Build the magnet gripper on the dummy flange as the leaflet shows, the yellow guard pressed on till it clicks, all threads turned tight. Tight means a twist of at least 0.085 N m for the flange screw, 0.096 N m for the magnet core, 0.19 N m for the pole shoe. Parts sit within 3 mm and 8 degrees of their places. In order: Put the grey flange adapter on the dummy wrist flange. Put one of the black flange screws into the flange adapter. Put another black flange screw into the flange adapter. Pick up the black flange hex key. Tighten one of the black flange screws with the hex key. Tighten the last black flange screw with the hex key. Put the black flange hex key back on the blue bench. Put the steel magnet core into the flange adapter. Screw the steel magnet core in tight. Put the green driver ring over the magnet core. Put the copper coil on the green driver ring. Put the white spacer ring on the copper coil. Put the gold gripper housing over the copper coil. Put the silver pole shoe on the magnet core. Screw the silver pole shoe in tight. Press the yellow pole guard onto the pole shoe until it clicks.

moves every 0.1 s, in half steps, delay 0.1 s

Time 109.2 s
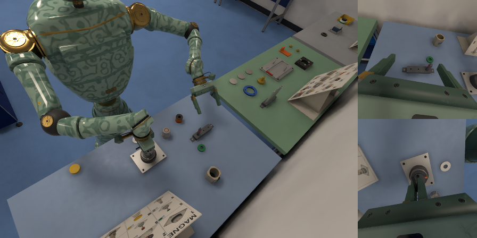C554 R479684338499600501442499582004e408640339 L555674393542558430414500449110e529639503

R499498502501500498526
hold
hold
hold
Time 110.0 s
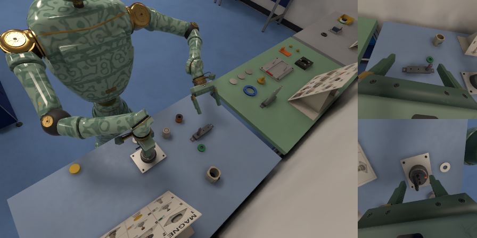C554 R479684338500600501425499566075e408641340 L555674393542558430414500449110e529639503

R498498499498396499500e502520511
R499498502500398500500
R499500502500398500500
R500500500498398499500
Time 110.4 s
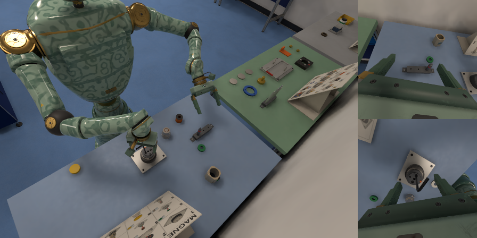C554 R479684338500600501400500494084e409644342 L555674393542558430414500449110e528639503

R500498500498398499500
R500498500500398500500
R497500501500398500500e504518512
R497500501500396500500
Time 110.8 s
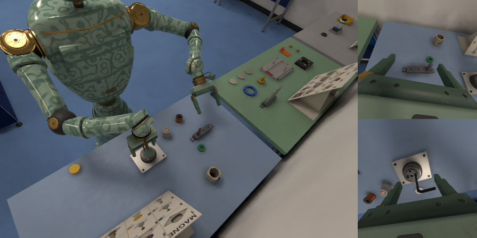C554 R479684338500600501434501425084e410647344 L555674393542558430414500449110e529639503

R500500500498398499500
R500500500498398499500e501502503
R500498500500398500460
R500498500500398500460
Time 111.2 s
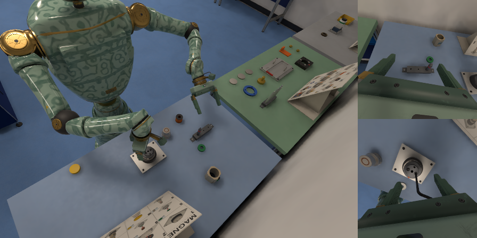C554 R479684338500600501506501400081e410648346 L555674393542558430414500449110e529639503

R499500502500404500474
R498498499500440500500
hold
R499500502500498500500
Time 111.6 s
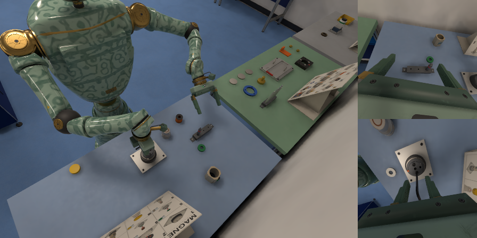C554 R479684338500600501558501419040e411650347 L555674393542558430414500449110e529639503

hold
hold
hold
R498498499501500498460
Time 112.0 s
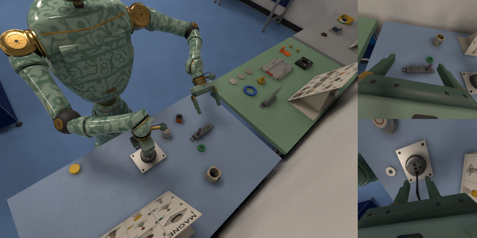C554 R479684338499600501558501419040e411650347 L555674393542558430414500449110e529639503

hold
R500500500500500500500
hold
hold
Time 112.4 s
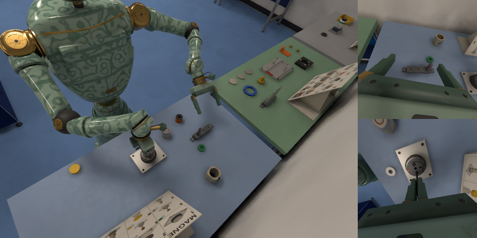C554 R479684338500600501558501419004e411650347 L554674393542558430414500449110e529639503

hold
R499500502500524500500
R498500506500566500500
R498500506500592500500
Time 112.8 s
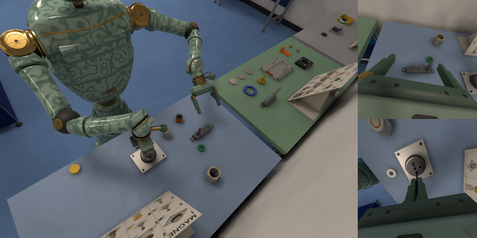C554 R479684339499600501537501407004e410649346 L554674393542558430414500449110e529639503

R500500506501600498500
R500500506501604498500
R502500507500602500500e496492492
R502500507502602501500
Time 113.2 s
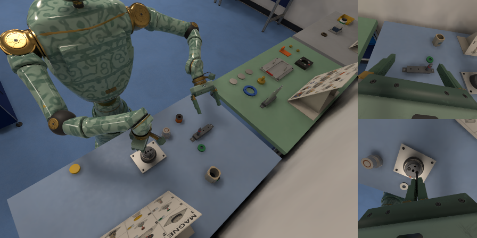C554 R479684340500600501462500408004e409646343 L554674393542558430414500449110e529639503

R504500506500602500500
R504500506501602498500
R505500504501602498500
R506500502502604501500e503488497
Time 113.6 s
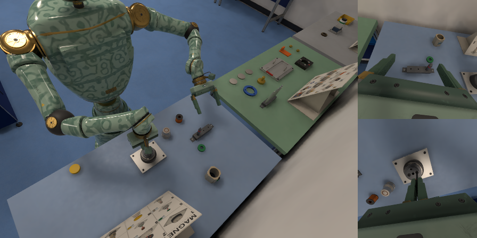C554 R480684341500600500408500462004e409643341 L554674393542558430414500449110e529639503

R506500502502602501500
R506500502500602500500
R504500500500602500500
R505500498501604498500
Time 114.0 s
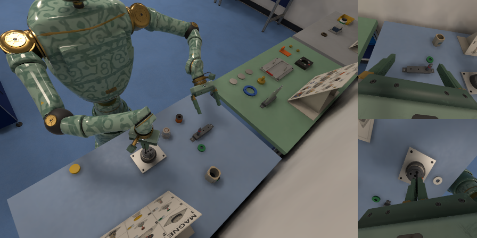C554 R481684341500600501408499538004e410639340 L554674393542558430414500449110e529639503

R505500498500604500500
R503500497500578500500
R500500500501536498500
hold
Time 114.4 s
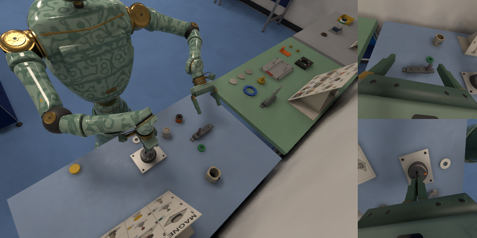C554 R482684340500600500442500581004e410636339 L555674393542558430414500449110e529639503

hold
hold
R500500500502500501526
hold
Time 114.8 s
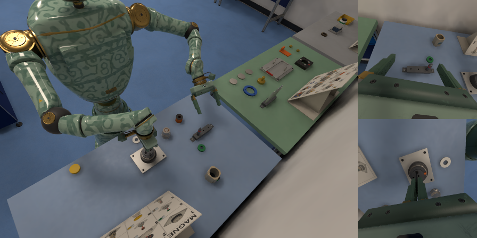C554 R482684340500600501442499582019e410637339 L555674393542558430414500449110e529639503

R500500500500500500500
hold
R499498502500476500529
R499498502500434500500
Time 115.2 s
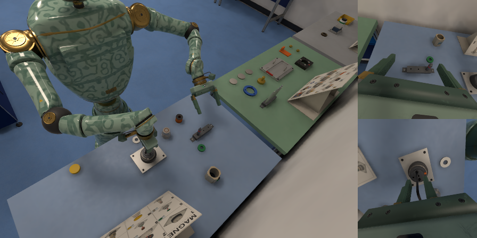C554 R482684340500600501436499577059e410637339 L555674393542558430414500449110e529639503

R498498499498408499525e503518510
R498498499498400499500
R499500502500396500500
R500500500500396500500
